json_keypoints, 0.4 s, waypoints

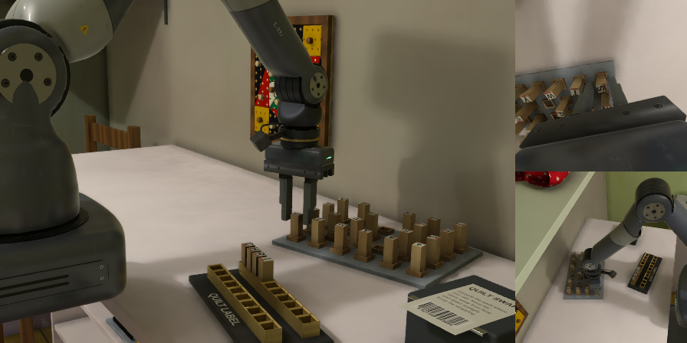R 533 88 53, -1 0 -100, -39 92 0, 32. Base. Camera -77 -730 351, 53 82 -21, 84 -54 1
{"arm": {"points": [533.3, 87.4, 172.6, 542.5, 63.6, 52.5, 522.5, 111.5, 52.7]}, "base": [0.0, 0.0, 0.000]}

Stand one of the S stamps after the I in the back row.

{"arm": {"points": [532.7, 87.7, 165.2, 536.0, 78.6, 45.2, 528.3, 97.0, 45.3]}, "base": [-0.2, 0.2, 0.000]}
